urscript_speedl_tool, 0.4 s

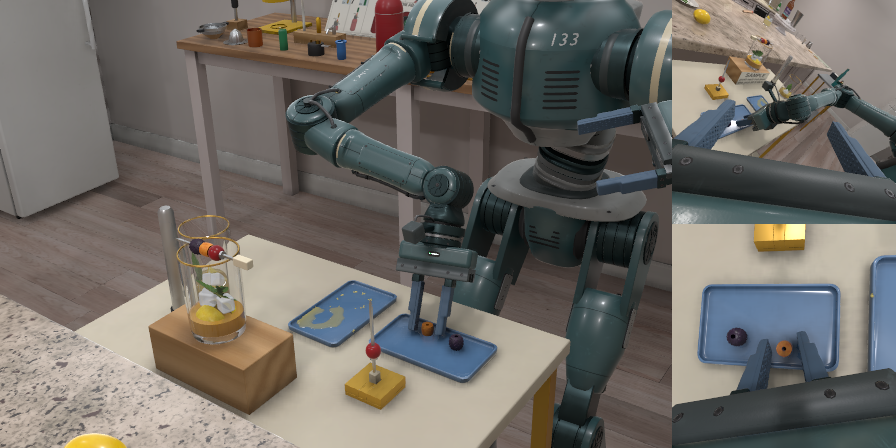R 100 675 1023, -21 86 -46, -91 0 40, 31. L 331 416 1026, -98 20 9, 1 -37 93, 110. Base. Camera 695, -2 44 90, 100 6 0

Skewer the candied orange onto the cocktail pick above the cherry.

speedl(in_tool([0.001, 0.000, -0.001, -0.02, -0.01, -0.01]), a=5) # right
rq_move(224) # right
speedl(in_tool([0.000, 0.000, 0.000, 0.00, 0.00, 0.00]), a=5) # left
rq_move(0) # left
set_base([0.000, 0.000, 0.000])
